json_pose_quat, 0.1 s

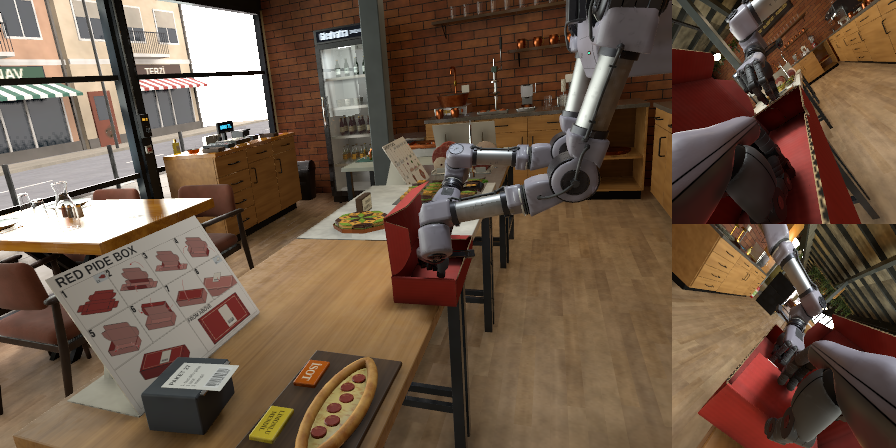R 431 -105 888, 15 27 -95, 4 96 28, 44, tips 15 16 125, 23 75 125, 5 77 125, -11 40 67, -27 37 60. L 437 67 814, 7 -30 -95, -19 93 -31, 0, tips 22 -44 80, 21 -50 125, 5 -44 75, -11 -40 66, -27 -37 59. Base. Camera 254 1302 1339, 34 -90 -27, -94 -32 -11
{"right": {"position": [0.431, -0.105, 0.888], "rotation": [0.073, 0.032, 0.987, 0.140], "gripper": 0.044, "thumb": [0.015, 0.016, 0.125], "index": [0.023, 0.075, 0.125], "middle": [0.005, 0.077, 0.125], "ring": [-0.011, 0.040, 0.067], "little": [-0.027, 0.037, 0.060]}, "left": {"position": [0.437, 0.067, 0.814], "rotation": [0.017, -0.101, 0.983, -0.154], "gripper": 0.000, "thumb": [0.022, -0.044, 0.080], "index": [0.021, -0.050, 0.125], "middle": [0.005, -0.044, 0.075], "ring": [-0.011, -0.040, 0.066], "little": [-0.027, -0.037, 0.059]}, "base": [0.000, 0.000, 0.000]}

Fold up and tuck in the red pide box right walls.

{"right": {"position": [0.428, -0.108, 0.866], "rotation": [0.073, 0.029, 0.992, 0.096], "gripper": 0.046, "index": [0.023, 0.079, 0.126], "ring": [-0.011, 0.041, 0.066]}, "left": {"position": [0.429, 0.065, 0.799], "rotation": [0.016, -0.102, 0.984, -0.147], "thumb": [0.021, -0.044, 0.080], "index": [0.022, -0.060, 0.127], "middle": [0.005, -0.044, 0.074]}}
